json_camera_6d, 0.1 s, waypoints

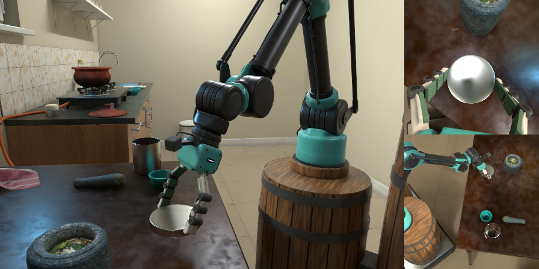R -54 170 625, -35 94 0, -54 -20 82, 103. Camera 385, 0 -97 -24
{"arm": {"position": [-0.054, 0.170, 0.625], "rotation": [-0.768, -0.287, -0.572, -0.536, -0.200, 0.820], "gripper": 0.103}}

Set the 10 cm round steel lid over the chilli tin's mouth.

{"arm": {"position": [-0.068, 0.133, 0.661], "rotation": [-0.764, -0.289, -0.577, -0.536, -0.211, 0.817], "gripper": 0.090}}
